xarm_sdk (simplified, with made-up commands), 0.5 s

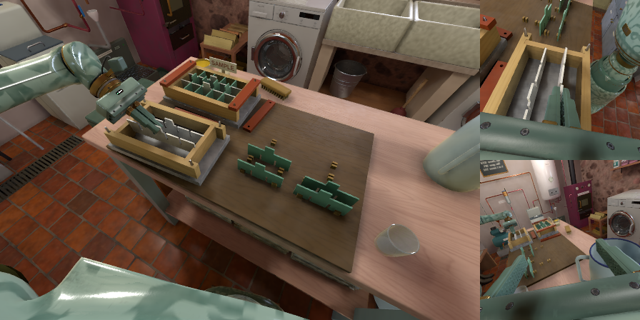R 422 -484 275, 58 80 -13, 81 -59 0, 110. L 465 313 104, -15 -76 -63, -98 20 -1, 2. Base. Camera 155 16 461, 58 13 -81, 22 -97 0
right.set_servo_cartesian([422.2, -484.1, 274.9, -177.9, -82.4, 52.0])
right.set_gripper_position(850)
left.set_servo_cartesian([464.5, 312.5, 103.9, -179.2, -50.6, -102.2])
left.set_gripper_position(19)
base.move(0.0, 0.0, 0.0)

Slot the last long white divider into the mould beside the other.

right.set_servo_cartesian([422.2, -484.1, 275.0, -177.9, -82.4, 51.9])
left.set_servo_cartesian([464.6, 312.4, 85.7, -179.2, -50.5, -102.1])
left.set_gripper_position(3)
